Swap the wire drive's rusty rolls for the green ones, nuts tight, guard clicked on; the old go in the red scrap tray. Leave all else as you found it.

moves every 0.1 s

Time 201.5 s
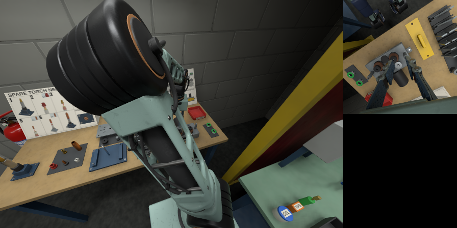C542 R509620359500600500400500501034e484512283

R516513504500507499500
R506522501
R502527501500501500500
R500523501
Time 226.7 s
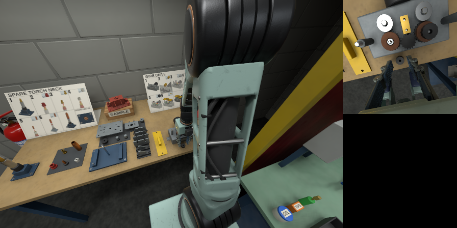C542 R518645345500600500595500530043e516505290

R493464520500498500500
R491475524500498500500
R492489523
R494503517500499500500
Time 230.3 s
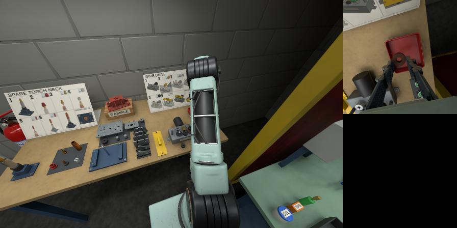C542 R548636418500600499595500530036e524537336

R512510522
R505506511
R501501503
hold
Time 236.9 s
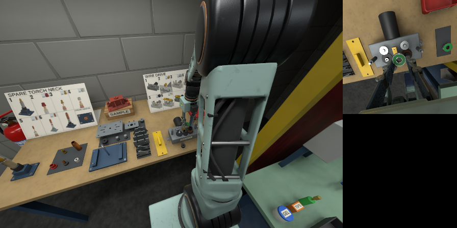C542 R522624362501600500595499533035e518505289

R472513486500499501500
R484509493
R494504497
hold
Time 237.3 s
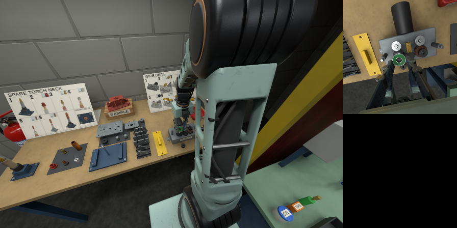C542 R514628358500600500594500533035e517505288

hold
R500500500
R500504500
R500511500
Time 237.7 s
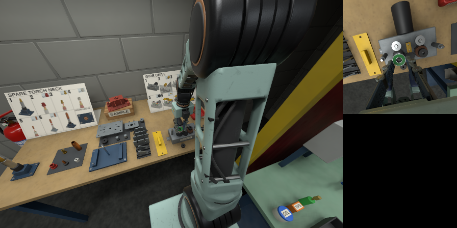C542 R514629358500600500594500533035e517505289

R500514500
R500513500
R500510500
R500509501
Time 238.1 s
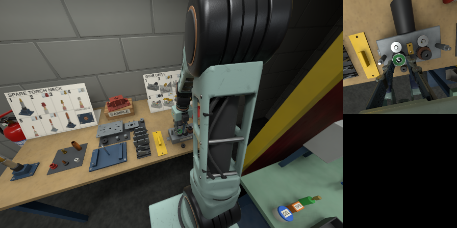C542 R514635358500600500594500534035e516506292

R501507500
R501503500
hold
hold
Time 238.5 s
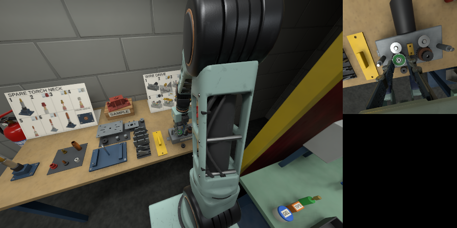C542 R514636358500600500594500533035e515506294

R501501500500500500510
R501501500500500500507
hold
hold
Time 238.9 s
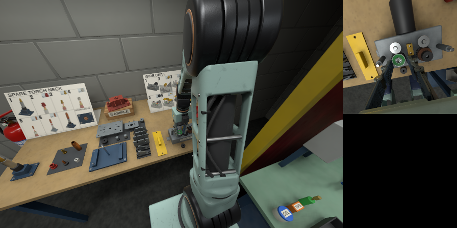C542 R514637358500600500594500533042e515506294

R500495499
R501487497
R502484492500501500500
R504490485
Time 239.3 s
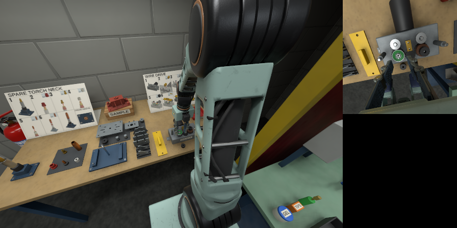C542 R515632355500600500595500533042e517505289

R507502480500501500500
R509516476500502500500
R508524477
R505524484
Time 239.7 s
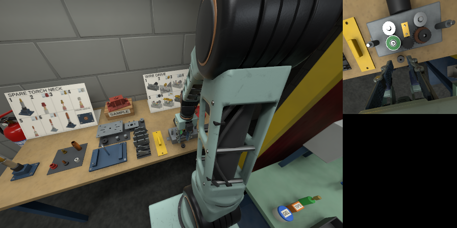C542 R518639346499600500595500531042e518504286

R503518493500501499500
R501508498
hold
hold
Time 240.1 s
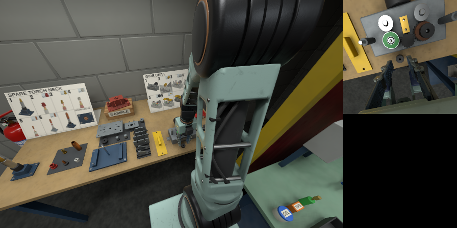C542 R518642345500600500595500530042e518505288

R500509500
R500517500e492505517
R500518501e492506517
R500514501e495505513
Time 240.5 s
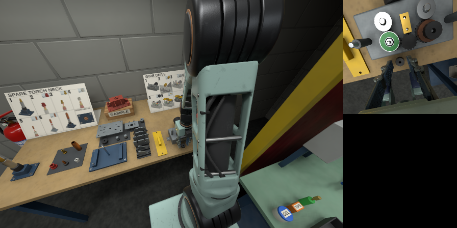C542 R519648345500600500595500530042e515506293

R501508499
R500502500
hold
hold
R500500500500500500460
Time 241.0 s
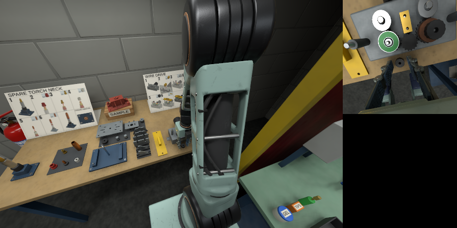C542 R518650345500600500595500530042e515507295

R500500500500500500460
R500500500500500500460
R500500500500500500466
hold
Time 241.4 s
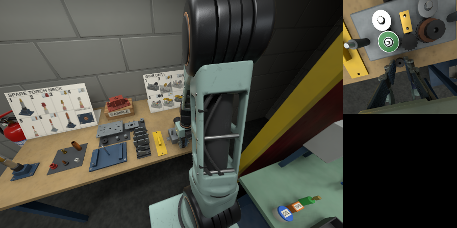C542 R518650345500600500595500530025e515507295

hold
R500498500500499500500
R500488500500494500500
R500476501500486500500
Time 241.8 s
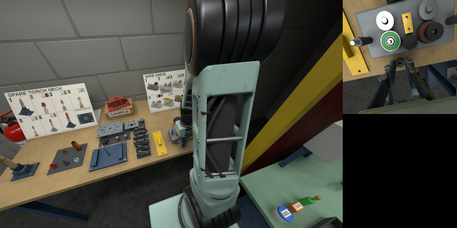C542 R518646345500600501593500536024e516506293

R499469504500472500500
R497468507499458500500
R497473509499452500500
R496478511500448500500
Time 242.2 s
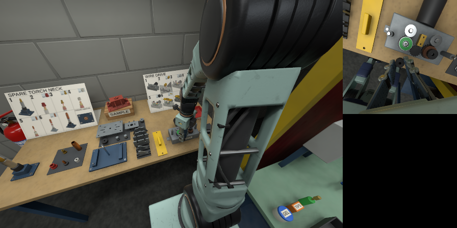C542 R517633348500600500554500584024e519503284

R496484512500448500500
R496486513500448499500
R496489513500447499500
R495492512501448500500
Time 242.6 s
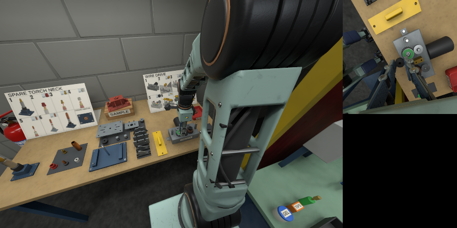C542 R516628353501600500487501599024e520503284

R495495512501447501500
R496497511500448500500
R496499510500449500500
R497500510501451500500
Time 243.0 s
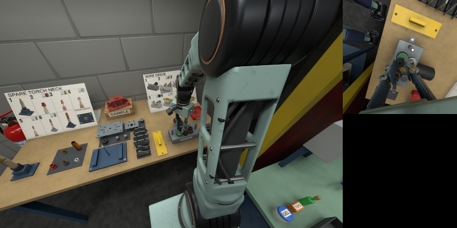C542 R514627358500600500421500561024e520504288

R498503507501459500500
R499504504501471500500
R499503501500484500500
hold
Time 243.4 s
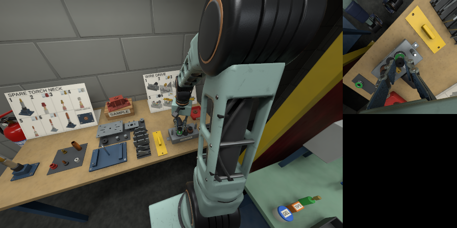C542 R513628360500600500402500519024e521505290

R500500500500499500500
hold
hold
R500503500
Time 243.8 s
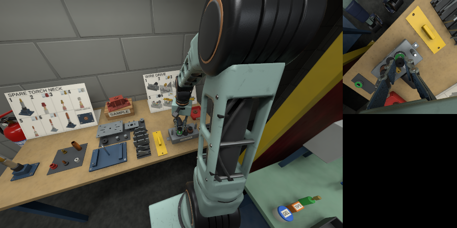C542 R513628360500600500402500518024e521505290

R499507500
R499508499500499500500
R500507499
R500507500
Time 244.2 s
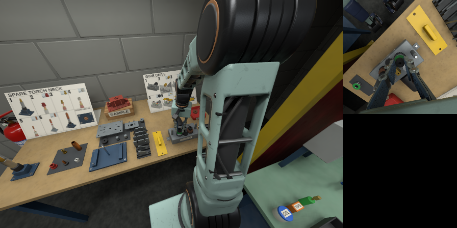C542 R513631360500600500402500517024e520505292

R500507500
R500504500
hold
hold
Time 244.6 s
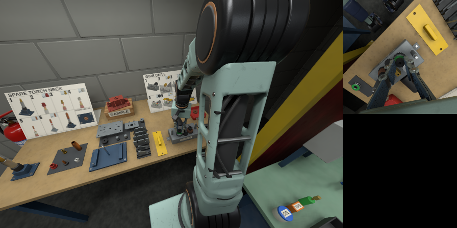C542 R513632360500600500402500517024e520506293

R500502500500523500500
R500502500500545500500
R501502500500554500500
R501502500500554500500
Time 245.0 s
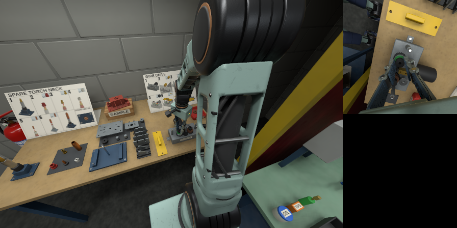C542 R513632360500600500431500572024e519506293

R501502500500554500500
R501502500500554501500
R501502499500555501500e492501500
R501502499500555500500
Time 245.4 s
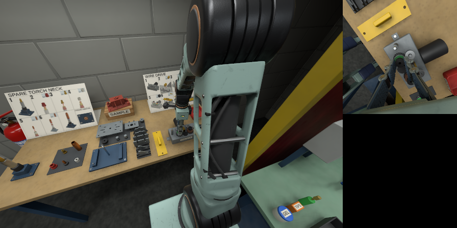C542 R513632360500600500504500600024e517506292

R501502499499555500500
R501502499499555500500
R501502499500554500500
R501502499500554500500
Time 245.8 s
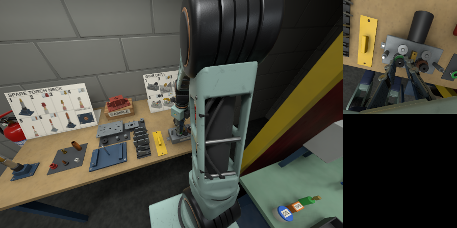C542 R513632360500600501568499573024e514506292

R501501499499555501500
R501501499499555501500
R500501499499554500500
R500501499499555500500
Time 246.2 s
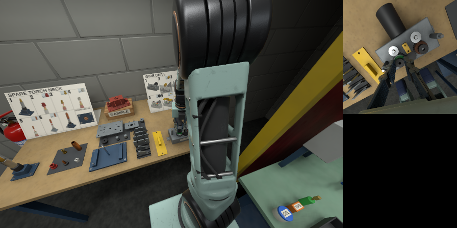C542 R513632360501600500600500490024e512506292

R500501499500554501500
R500501499500554501500e490501499
R500501499500554501500
R500501499500553501500
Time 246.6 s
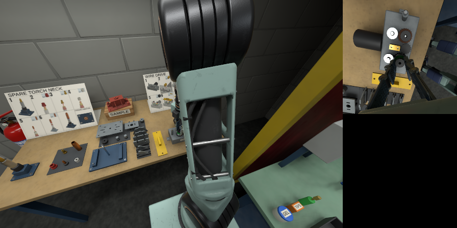C542 R513632360500600500562500421024e508507292

R500501499500554501500
R500501499500554501500
R500501499500554501500
R500501499500554501500
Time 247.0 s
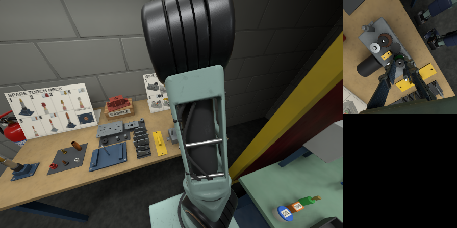C542 R513632360500600500484500401024e504508291

R499501499500553500500e484504500
R499501499500553500500
R499501499499554500500
R500501500499553500500
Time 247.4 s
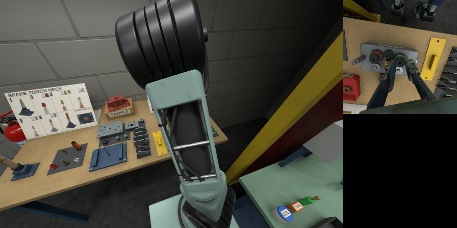C542 R513632360500600500418500443024e497509291

R500501500499554500500
R500501500500554501500
R500502499500554501500e467516501
R500502499499549500500e451527503
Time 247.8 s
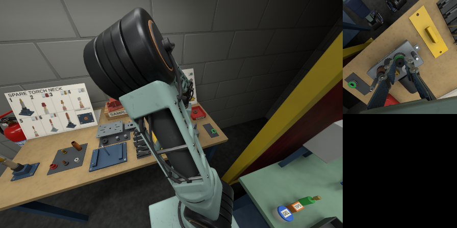C542 R513632360499600501402499520024e487513291

R500501500499531500500e461523503
hold
R500501500500502499500
hold
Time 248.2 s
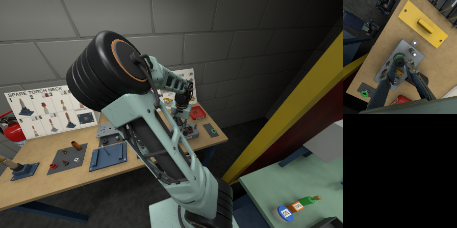C542 R513632360500600500407500537024e477519292

hold
R500501500500500500510
R500501500500500500508
hold
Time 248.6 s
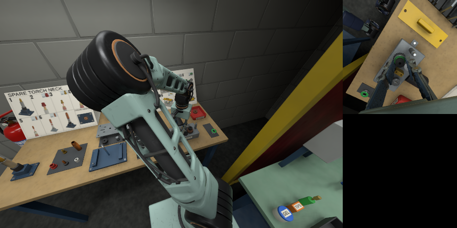C542 R513632360500600500407499538033e477519292

hold
R500500500500496500500
R500500500500477499500e500500501
R500500500500456499500
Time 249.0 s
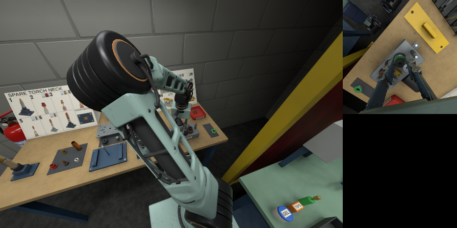C542 R513633360500600500401500515032e477519292

R500500500500447500500
R501499500500445500500
R500499500500445500500
R499500500500446500500
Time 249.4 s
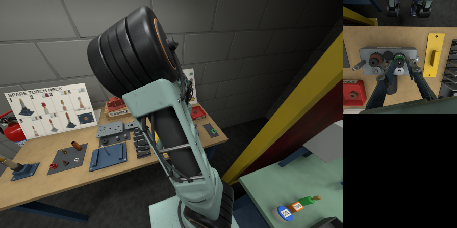C542 R513633360500600500422500437032e488513292

R500500500500445500500
R500500500500446500500
R500499500501445500500
R500499500501446500500
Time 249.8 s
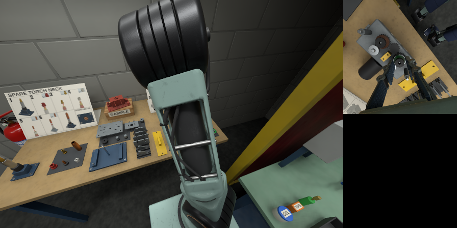C542 R513632360500600500494500400032e498509291

R500500500500446500500
R500501500500445500500
R500500500500446500500
R501499499500446500500
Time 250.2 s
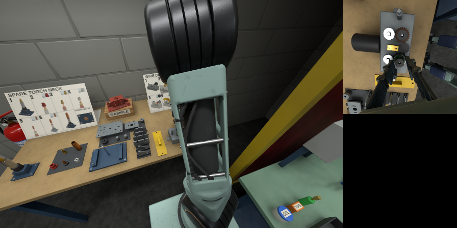C542 R513633360500600500569500428032e505507292

R500500500500445499500
R500500500500445500500
R500500500500446500500
R501500500500446500500
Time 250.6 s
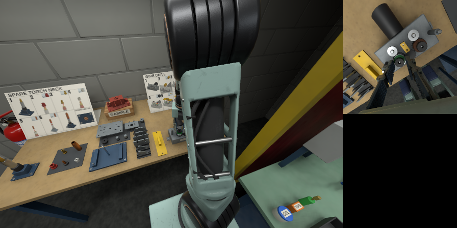C542 R513633360500600500600500502032e509507292

R500500500500445500500
R500500500500446500500
R500500500501446500500
R499500500501446500500
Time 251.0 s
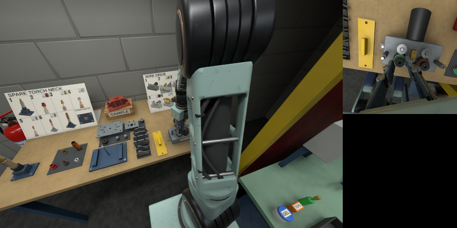C542 R513633360500600500566500575032e513506292

R500500500500445500500
R500500500500445499500
R500500500500446499500e502500500
R500500500500446500500
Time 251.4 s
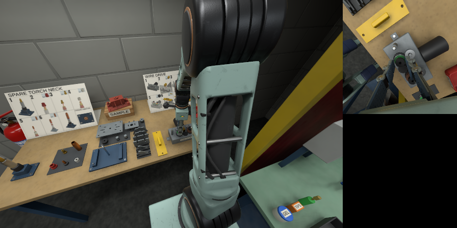C542 R513632360500600500489500599032e515506292

R500500500500446500500
R501500500500446500500
R500500500500445500500
R500500500500445500500
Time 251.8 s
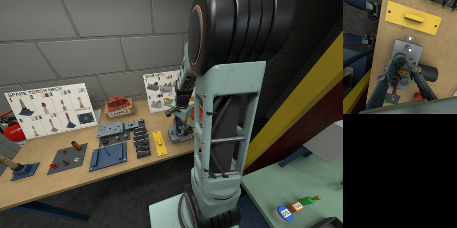C542 R513633360500600500419500559032e517506293

R500500500501446500500
R500500500501450500500
R500500500500469500500
R500500500500488500500
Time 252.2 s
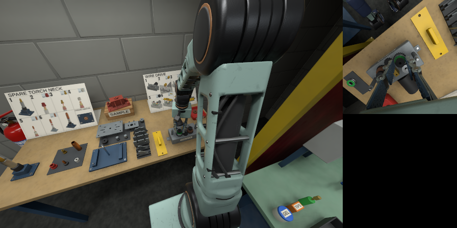C542 R513633360500600500400500505033e519506293

hold
hold
R500500500500501500467
hold
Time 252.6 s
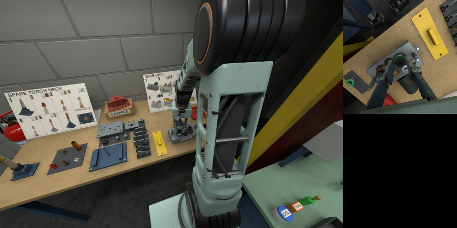C542 R513633360500600500400500505029e519506293

hold
hold
hold
hold
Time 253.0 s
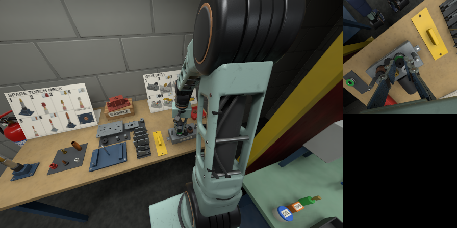C542 R513633360500600500400500505024e519506293

R500500500500504500500
R500500500500523500500
R500500500500543500500
R501500500500553500500
